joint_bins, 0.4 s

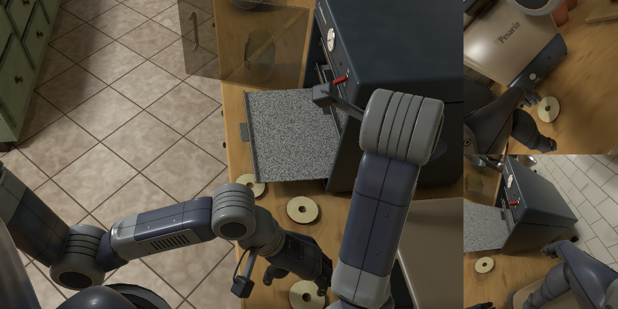R joints 35 66 -27 98 37 -115 15, 526 -274 280, 0 0 -100, 100 0 0, 96, tips 15 -12 123, 21 106 124, 4 106 125, -13 107 122, -28 104 102. L joints -60 36 11 78 -1 -76 -10, 388 -236 37, 1 -1 -100, -52 85 -1, 83, tips 15 2 125, 21 -95 125, 4 -96 125, -12 -97 122, -28 -97 106. Torso joints 656. Camera 83 -352 807, 47 41 -78, 65 -76 -1

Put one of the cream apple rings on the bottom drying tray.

128 128 128 128 128 128 128 255 128 128 128 128 128 128 128 128 128 128 128 128 128 128 128 127 141 125 104 126 139 130 220 128 128 128 128 128 128 128 128 128 128 128 128 128 128 128 128
